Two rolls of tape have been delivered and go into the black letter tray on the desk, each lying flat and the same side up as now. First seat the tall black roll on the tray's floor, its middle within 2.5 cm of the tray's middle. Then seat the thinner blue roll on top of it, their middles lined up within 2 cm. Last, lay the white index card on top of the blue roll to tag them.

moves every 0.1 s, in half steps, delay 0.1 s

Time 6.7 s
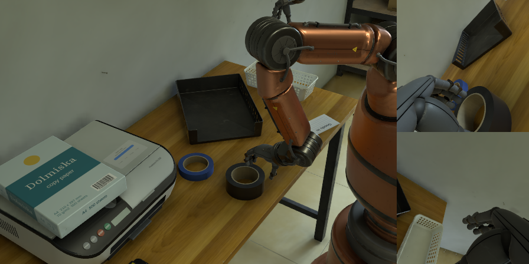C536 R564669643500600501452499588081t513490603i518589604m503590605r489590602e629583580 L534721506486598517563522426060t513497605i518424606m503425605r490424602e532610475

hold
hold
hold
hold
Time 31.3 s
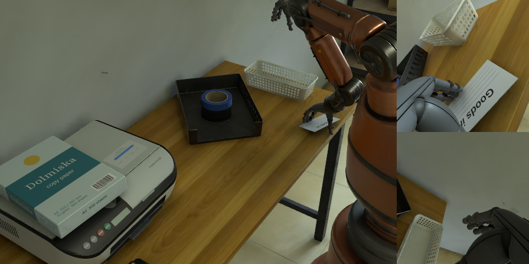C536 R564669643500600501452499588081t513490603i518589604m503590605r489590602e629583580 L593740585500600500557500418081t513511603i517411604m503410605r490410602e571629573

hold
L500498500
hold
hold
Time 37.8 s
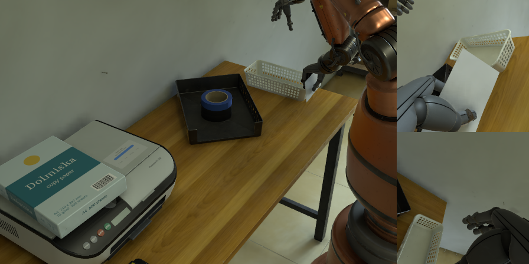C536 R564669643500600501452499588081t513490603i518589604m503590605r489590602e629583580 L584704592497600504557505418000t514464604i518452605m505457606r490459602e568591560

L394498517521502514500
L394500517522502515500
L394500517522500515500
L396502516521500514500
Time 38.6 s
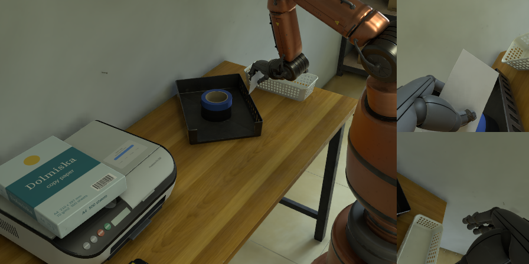C536 R564669643500600501452499588081t513490603i518589604m503590605r489590602e629583580 L538702601477591535550542424000t513464604i517451605m503457606r490459602e548599547

L398502516522500515500
L401506517520500515500
L416522513513500510500
L433536509508500504500
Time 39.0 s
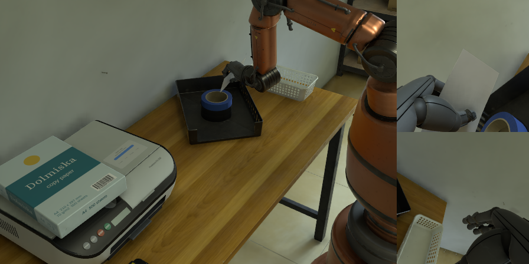C536 R564669643500600501452499588081t513490603i518589604m503590605r489590602e629583580 L515703605468581549544558432000t513464604i517451605m503457606r490459602e541609543

L455536507
L474526505
L488512501
L497504500
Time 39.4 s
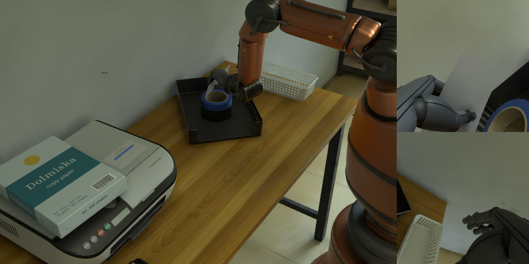C536 R564669643500600501452499588081t513490603i518589604m503590605r489590602e629583580 L504710607467579552543562434000t513464604i517451605m503457606r490459602e538619542

hold
hold
L500506503494500505500
L499512506486500511500
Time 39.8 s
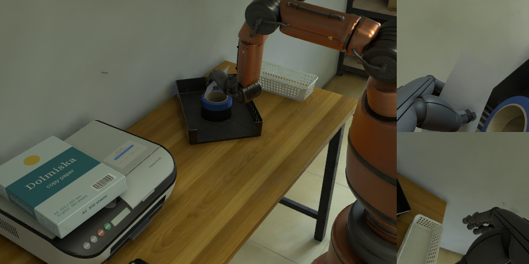C536 R564669643500600501452499588081t513490603i518589604m503590605r489590602e629583580 L503710607467579552543561434000t513464604i517451605m503457606r490459602e538619542

L498516507484500515500t499487494i500509496m501509495
L498518507484500515500
L499520506483500514500
L499516506486500511500t500485494i499507497
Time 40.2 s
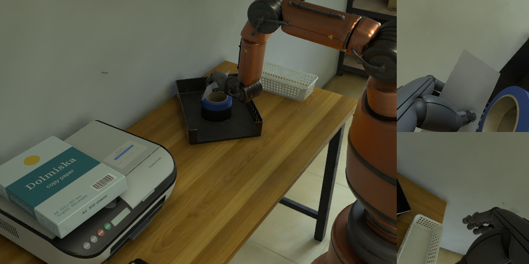C536 R564669643500600501452499588081t513490603i518589604m503590605r489590602e629583580 L502714608459580543537558427000t513465604i518453604m501458605r490460602e540621546

L501508504492500506500
L500502500497500502500
hold
hold
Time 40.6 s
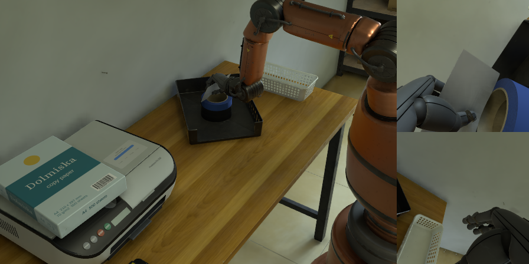C536 R564669643500600501452499588081t513490603i518589604m503590605r489590602e629583580 L502716609455581537534554423000t512465604i517452604m501458605r490460602e542622549

Lt499489496i500506498m502507496
Lt500496499i500502500m501502499
Lt500501500i500499500m500499500r500499500
Lt500503500i500497500m500497500r500496500
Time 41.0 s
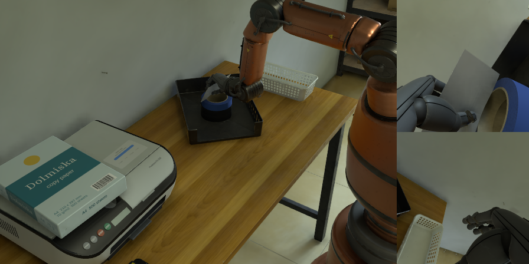C536 R564669643500600501452499588081t513490603i518589604m503590605r489590602e629583580 L502716609455581537534554423000t512466604i517452605m501458605r490460602e542622549

Lt500505500i500495500m499495500r500497499
Lt500512499i500488500m499487499r499486500
Lt500510500i500491501m500487501r499486501
Li500497500m501492500r500490501
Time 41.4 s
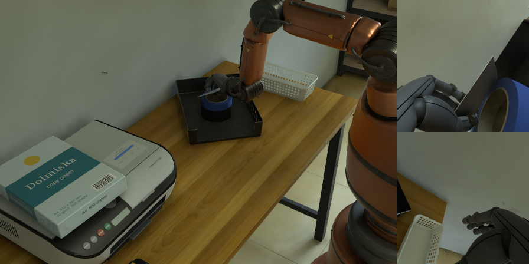C536 R564669643500600501452499588081t513490603i518589604m503590605r489590602e629583580 L502716609455581537534554423015t512473604i517443605m501449605r489451602e542622549

Li500502500m501497500r500495500
Lm502500500
Lr500499500
hold
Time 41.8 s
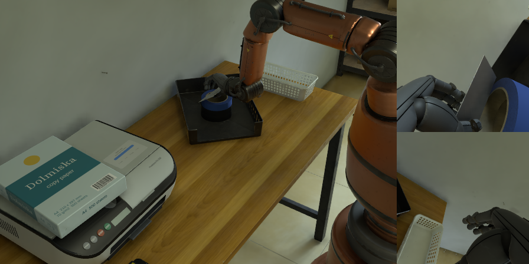C536 R564669643500600501452499588081t513490603i518589604m503590605r489590602e629583580 L502716609455581537534554423022t512478604i517443605m502443605r489443602e542622549

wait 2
L502500499
L507502492
L514504482
L517502474
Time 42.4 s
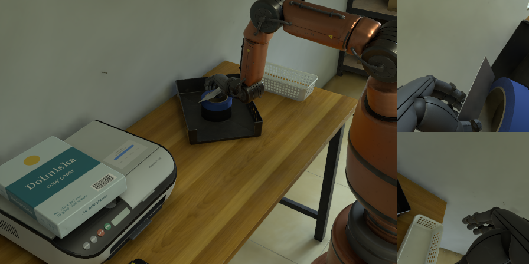C536 R564669643500600501452499588081t513490603i518589604m503590605r489590602e629583580 L503717608455581537534554423022t512478604i517444605m503444606r489443602e542622549

L519502470
L519500470
L519498470
L519494470
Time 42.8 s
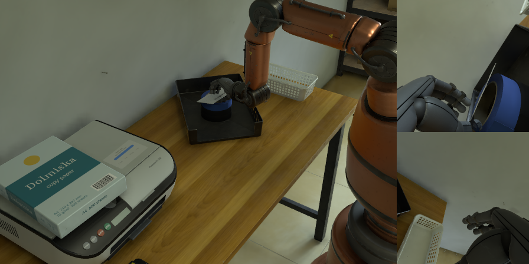C536 R564669643500600501452499588081t513490603i518589604m503590605r489590602e629583580 L507717601455581537534554423022t512478604i517444605m503444606r489443602e541621547

L518490471
L517476474
L515464478
L510462484
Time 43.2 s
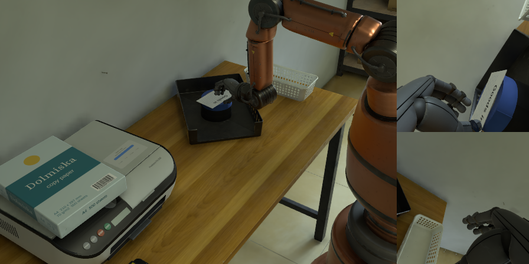C536 R564669643500600501452499588081t513490603i518589604m503590605r489590602e629583580 L511713595455581537534554423022t512478604i517444605m503444606r489443602e540617545

L507470489
L503484495
hold
hold
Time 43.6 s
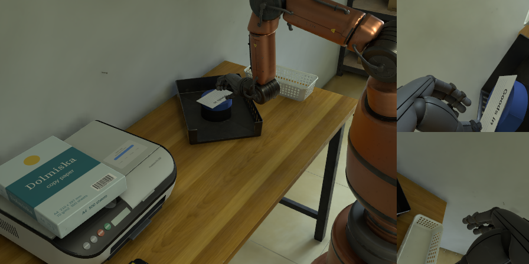C536 R564669643500600501452499588081t513490603i518589604m503590605r489590602e629583580 L512708593455581537534554423022t512478604i517444605m503444606r489443602e541611544

L505492496t500506500i500494500m500494500r500494500
L508480491t500518500i500482500m500482500r501486500
L510466484t500528500i500472500m500474500r501476501
L514456479t500526499i500474499m500477501r500477500
L514450476t500517498m500483499r500483499
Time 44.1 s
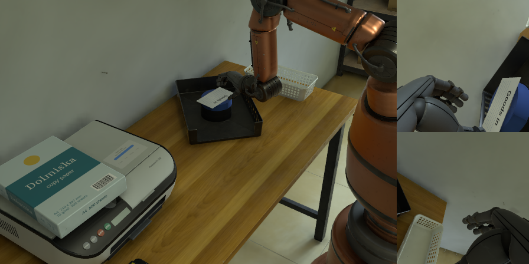C536 R564669643500600501452499588081t513490603i518589604m503590605r489590602e629583580 L514704591455581537534554423055t512494605i517426606m503427606r490429603e541607542

L513452477r500490499
L511464481r500494499
L509476488
L503488495r500499500
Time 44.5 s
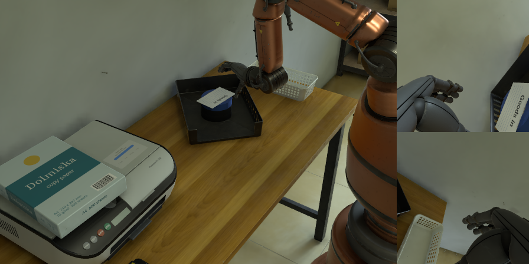C536 R564669643500600501452499588081t513490603i518589604m503590605r489590602e629583580 L516695586455581537534554423081t512510603i517411604m503411605r490411602e543597538

hold
hold
hold
hold
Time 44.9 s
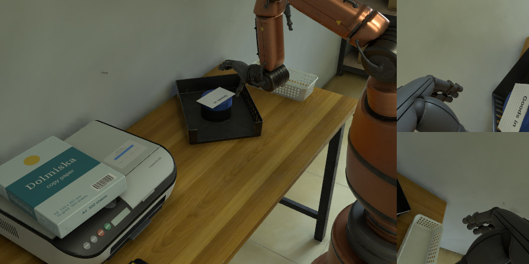C536 R564669643500600501452499588081t513490603i518589604m503590605r489590602e629583580 L517693586455581537534554423081t512511603i517411604m503410605r490410602e543596537

hold
hold
hold
hold
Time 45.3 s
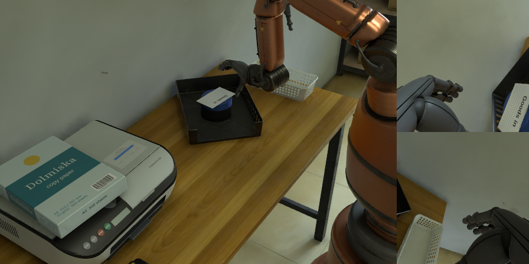C536 R564669643500600501452499588081t513490603i518589604m503590605r489590602e629583580 L517694586455581537534554423081t512511603i517411604m503410605r490410602e543596537

hold
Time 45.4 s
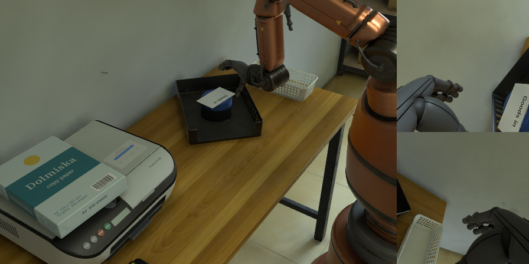C536 R564669643500600501452499588081t513490603i518589604m503590605r489590602e629583580 L517694586455581537534554423081t512511603i517411604m503410605r490410602e543596537

hold
hold
hold
hold
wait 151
done
